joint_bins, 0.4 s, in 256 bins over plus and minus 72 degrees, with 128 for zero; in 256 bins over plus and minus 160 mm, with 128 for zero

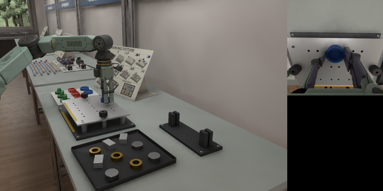R joints -44 112 83 101 67 92 -48, 707 -82 953, 0 0 -100, -17 -99 0, 52. Torso joints 614. Base. Camera 179 -1015 1305, 59 74 -31, 78 -63 0

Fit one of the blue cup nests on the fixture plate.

128 128 129 129 129 127 128 90 128 128 128 128
